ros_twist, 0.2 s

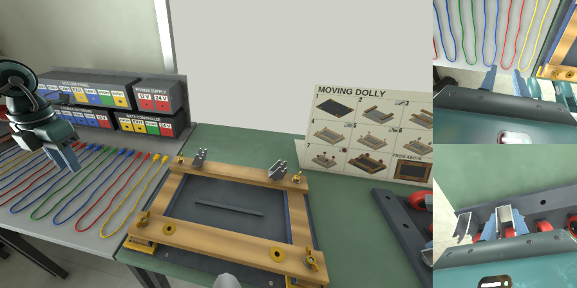R 299 -458 54, 0 0 -100, 98 -18 0, 33. L 418 380 165, 0 0 -100, -25 -97 -1, 34. Base. Camera 116 4 466, 80 4 -60, 5 -100 0

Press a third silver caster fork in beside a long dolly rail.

right_twist: {linear: {x: -0.001, y: 0.000, z: 0.073}, angular: {x: 0.00, y: 0.00, z: 0.00}}
right_gripper: {position: 0.000}
left_twist: {linear: {x: 0.000, y: 0.000, z: 0.000}, angular: {x: 0.00, y: 0.00, z: 0.00}}
left_gripper: {position: 0.034}
cmd_vel: {linear: {x: 0.000, y: 0.000}, angular: {z: 0.00}}
